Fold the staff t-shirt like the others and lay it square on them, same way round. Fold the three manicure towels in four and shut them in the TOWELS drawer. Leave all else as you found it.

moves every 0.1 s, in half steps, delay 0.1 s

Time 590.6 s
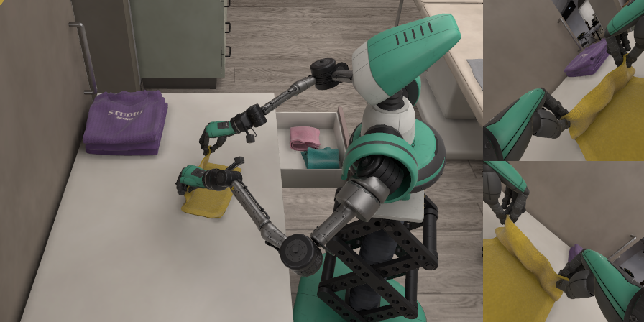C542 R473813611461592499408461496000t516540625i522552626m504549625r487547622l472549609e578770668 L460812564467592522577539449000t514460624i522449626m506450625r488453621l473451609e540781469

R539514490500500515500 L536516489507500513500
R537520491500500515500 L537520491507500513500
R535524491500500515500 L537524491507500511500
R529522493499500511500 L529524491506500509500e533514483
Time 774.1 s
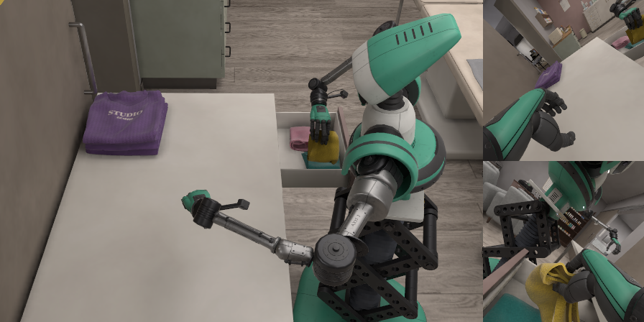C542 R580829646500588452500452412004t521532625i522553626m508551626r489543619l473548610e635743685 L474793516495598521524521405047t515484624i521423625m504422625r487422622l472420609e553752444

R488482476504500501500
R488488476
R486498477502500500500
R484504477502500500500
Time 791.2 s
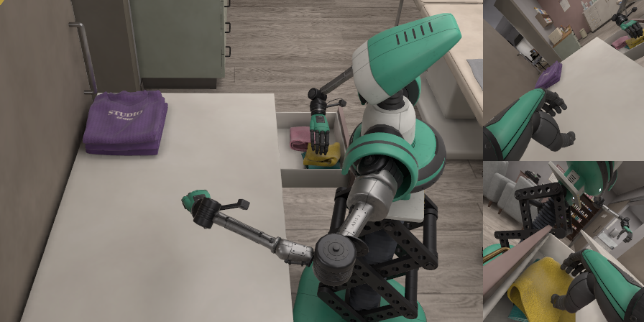C542 R583852660500591459500459409052t515513624i521580626m504580625r487581622l473583609e631758684 L474793516495598521524521405047t515484624i521423625m504422625r487422622l472420609e553752444

R500498500
R500494502t500501500
R500490502500500498500
R502488501
R502488501
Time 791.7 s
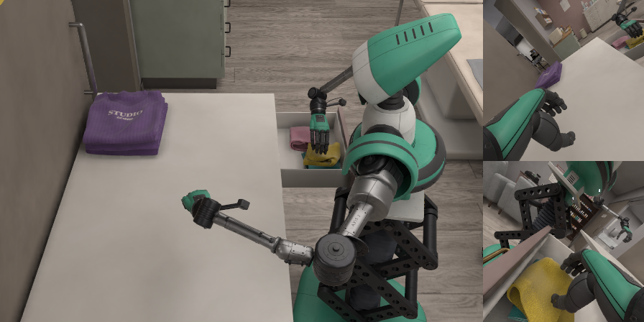C542 R583851661500591459499459409052t515514624i521580626m504580625r487581622l473583609e631757684 L474793516495598521524521405047t515484624i521423625m504422625r487422622l472420609e553752444

R500488502498498499500
R501488504
R501490504500500498500
R503490503500500498500
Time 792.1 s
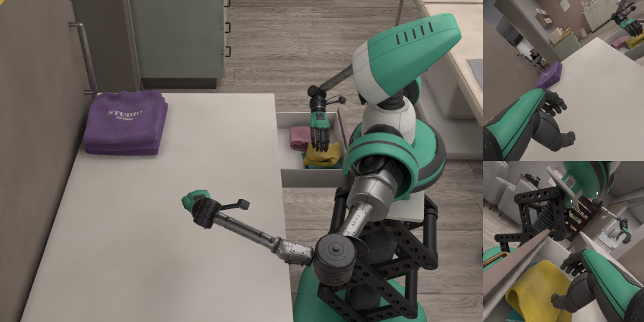C542 R583848661502591458500458409051t515514624i521580626m504580625r487581622l473583609e631756684 L474793516495598521524521405047t515484624i521423625m504422625r487422622l472420609e553752444

R503488505
R503488505500500498500
R503490505497500497500
R504494507497498497500
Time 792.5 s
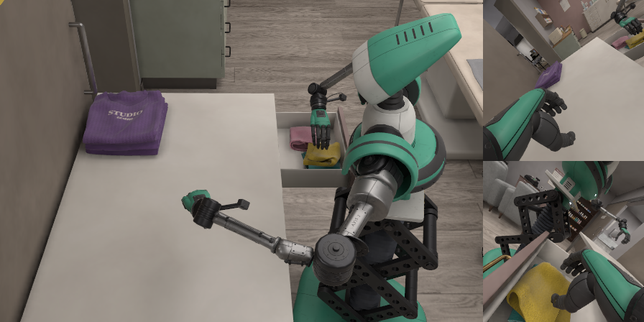C542 R584846662503591458499458409051t515514624i521580626m504580625r487581622l473583609e632754685 L474793516495598521524521405047t515484624i521423625m504422625r487422622l472420609e553752444

R506496509497498497500
R506496509497498495500
R506496507495498495500
R506496507497498497500
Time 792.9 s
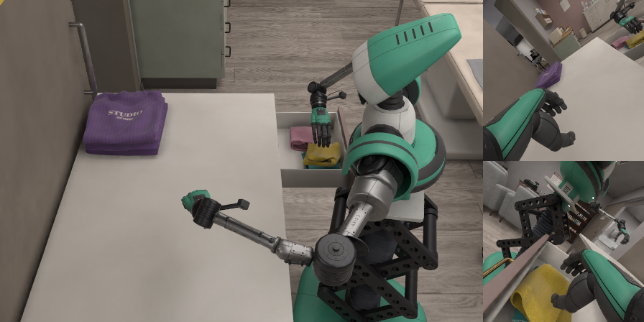C542 R585845664506590456499456410051t515514624i521580626m504580625r487581622l473583609e631755684 L474793516495598521524521405047t515484624i521423625m504422625r487422622l472420609e553752444

R508496508497498497500
R509498510497498497500
R508498508497498497500
R508498506497498497500
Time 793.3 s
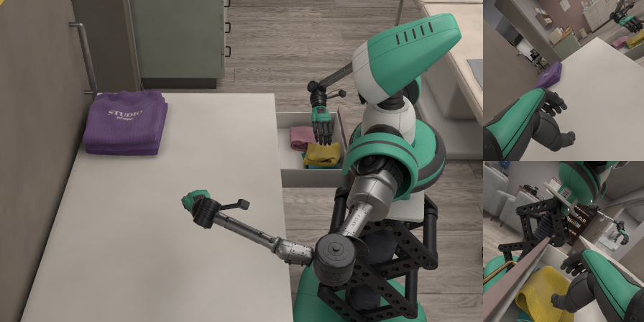C542 R587844665509588454499454411051t515514624i521580626m504580625r487581622l473583609e631756684 L474793516495598521524521405047t515484624i521423625m504422625r487422622l472420609e553752444

R510498506497498497500
R510500508497498497500
R510498508497498497500
R508498508497498497500
